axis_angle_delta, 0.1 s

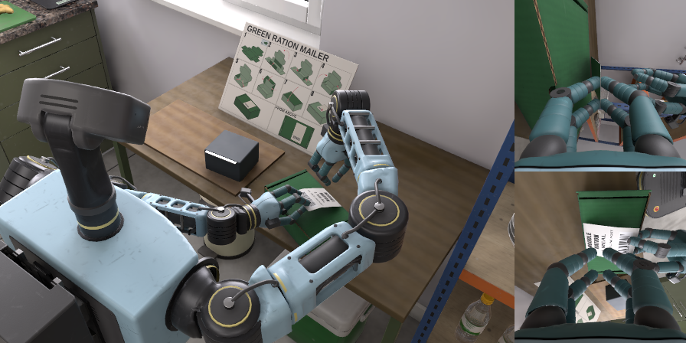R 587 -127 1034, 6 15 -99, -91 42 1, 7, tips 19 -12 131, 19 11 131, -19 12 131, -19 -11 131. L 529 -92 969, 90 -40 -15, 14 -6 99, 0, tips 19 6 131, 19 -6 130, -19 -6 130, -19 6 130. Base. Camera -207 -466 1815, 61 42 -68, 57 -82 1

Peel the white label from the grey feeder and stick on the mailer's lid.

right position: 1.0 -0.3 -5.9; rotation: -0.92 0.40 0.00 8.0; gripper: 0.7; thumb: 0.0 0.0 0.0; index: 0.0 -0.1 0.0; middle: 0.0 0.0 0.0; ring: 0.0 0.0 0.0
left position: -0.3 0.2 -1.3; rotation: 0.43 0.90 0.00 18.4; thumb: 0.0 -1.0 -0.5; index: 0.0 1.4 -0.7; middle: 0.0 1.3 -0.7; ring: 0.0 -1.5 -0.8
base: 0.0 0.0 0.0
